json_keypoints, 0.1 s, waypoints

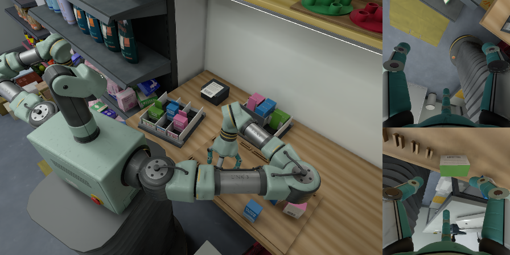R 273 -311 138, -32 -4 -95, -36 -92 16, 99, tips 0 -58 147, 50 29 147, -49 29 146. L 272 400 205, 0 0 -100, 68 -74 0, 142, tips 0 82 147, 71 -41 147, -71 -41 147. Base. Camera -200 -450 929, 57 32 -75, 50 -87 1
{"right": {"points": [311.4, -306.0, 251.8, 294.7, -256.5, 128.5, 252.0, -365.8, 147.8], "thumb": [0.0, -57.7, 146.8], "index": [49.9, 28.9, 146.8], "middle": [-49.4, 28.7, 146.4]}, "left": {"points": [271.8, 400.1, 325.1, 326.9, 340.3, 205.2, 217.2, 459.6, 204.9], "thumb": [0.0, 81.9, 146.6], "index": [71.1, -41.1, 146.5], "middle": [-71.1, -41.1, 146.5]}, "base": [0.0, 0.0, 0.000]}

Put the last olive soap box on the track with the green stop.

{"right": {"points": [300.0, -328.6, 212.9, 281.3, -279.8, 89.5, 239.8, -389.6, 109.9], "thumb": [0.0, -58.1, 146.8], "index": [50.9, 29.0, 146.5], "middle": [-49.1, 28.3, 146.2]}, "left": {"points": [272.4, 399.9, 325.0, 327.4, 340.2, 205.1, 217.7, 459.5, 204.9], "thumb": [0.0, 82.0, 146.6]}, "base": [-0.3, 0.1, 0.000]}
